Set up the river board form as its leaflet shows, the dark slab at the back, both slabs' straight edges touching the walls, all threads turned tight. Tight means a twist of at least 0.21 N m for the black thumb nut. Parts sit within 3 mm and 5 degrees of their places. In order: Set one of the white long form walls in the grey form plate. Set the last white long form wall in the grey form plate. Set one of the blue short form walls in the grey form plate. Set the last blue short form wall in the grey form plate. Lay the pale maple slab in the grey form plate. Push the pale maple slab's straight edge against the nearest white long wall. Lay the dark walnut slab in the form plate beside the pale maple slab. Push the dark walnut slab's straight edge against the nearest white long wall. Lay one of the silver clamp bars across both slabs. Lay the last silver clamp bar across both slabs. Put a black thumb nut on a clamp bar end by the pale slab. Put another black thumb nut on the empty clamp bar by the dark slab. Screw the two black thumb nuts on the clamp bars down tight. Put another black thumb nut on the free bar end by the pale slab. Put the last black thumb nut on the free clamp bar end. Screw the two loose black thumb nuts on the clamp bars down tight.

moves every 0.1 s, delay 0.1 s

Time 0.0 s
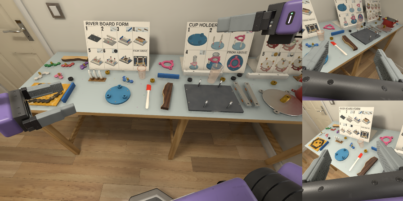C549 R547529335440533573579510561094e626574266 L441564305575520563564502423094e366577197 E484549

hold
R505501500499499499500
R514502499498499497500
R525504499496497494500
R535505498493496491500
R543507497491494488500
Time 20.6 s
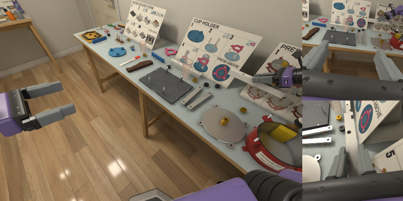C549 R624602370442557559572501570023e626581261 L441564305575520563564502424094e366576197 E484549

R486430509501505500500
R483430498501506500500
R482431488501507500500
R482433478500507500500
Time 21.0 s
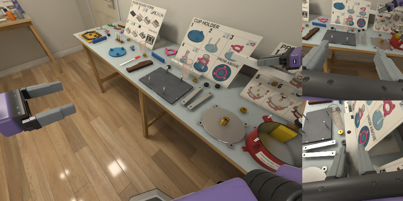C549 R620580376445557561574500567023e625576267 L441564305575520563564502424094e366576197 E484549

R482436470500508500500
R482441463500510500500
R482447456500512500500e504508481
R482457449500514500500e504513476
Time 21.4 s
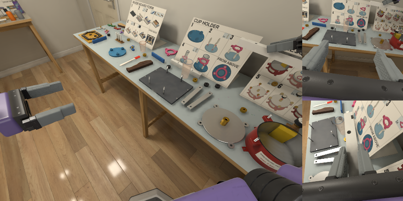C549 R615561369450557565580500561023e626577265 L441564305575520563564502423094e366576197 E484549

R481465442500516500500e504516472
R479472439500517500500e503518471
R476476438500517500500
R473480438500516500500
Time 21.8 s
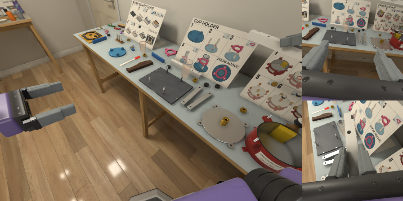C549 R610550355460557572587500549023e627581258 L441564305575520563564502423094e366577197 E484549

R472486439500515500500
R476497443500512500500
R482507450499510501500
R490510464
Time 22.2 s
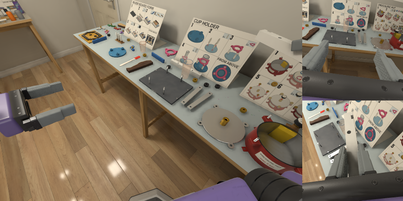C549 R602544335474556578595499532023e627586251 L441564305575520563564502423094e366576197 E484549

hold
hold
hold
hold
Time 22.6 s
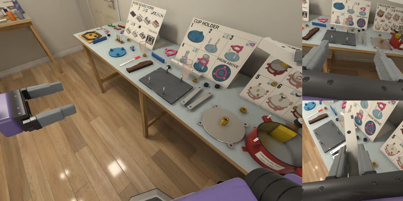C549 R599546326477556579596500527023e626590247 L441564305575520563564502424094e366577197 E484549

hold
B501500501
B506500507
R499500500 B516500519
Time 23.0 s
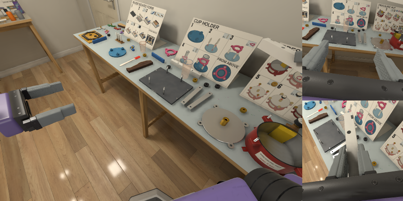C549 R599547326477557579596500527023e626590246 L441564305575520563564502424094e366577197 E484549

R498500502 B530501534
R496501505500500499500 B542502548
L496502504 B552503559
B560503567
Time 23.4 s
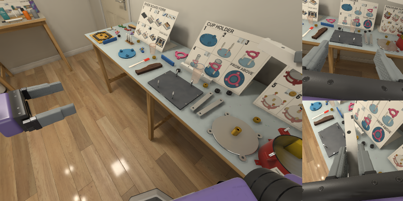C549 R599547326477556579596501527023e626590247 L441564305575520564565502424094e365577198 E484549

R498499501 B566504573
B570505579
B571505581
B570505578
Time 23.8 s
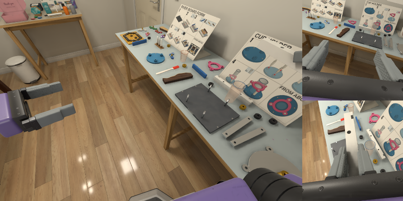C549 R599547326477557579596500527023e626590247 L441564305575520563564502424094e365577197 E484549

R498499500 B565504573
B559504567
B550503556
R500498496 B540502545
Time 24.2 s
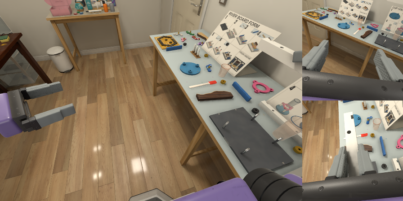C549 R599547326478557579596500527023e627590246 L441564305575520563564502424094e366577196 E484549

R501498496 B527501530
R502498495 L502499497 B515501516
R503498494 L503498497 B507501505
B507501501
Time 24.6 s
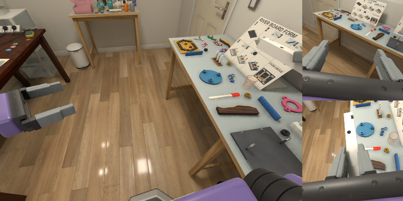C549 R599547326478557579596500527023e627589246 L441565305575520563564501423094e367577196 E484549

B514501500
B523501500
B531501499
B538500497
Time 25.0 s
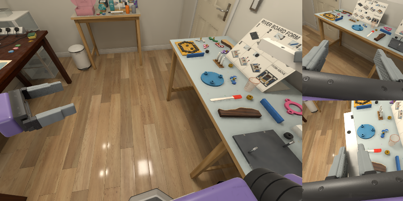C549 R599547326477556580596500527023e625590249 L441564305575520563564502424094e365577200 E484549

B546500496
B552500497
B558500499
B563500499
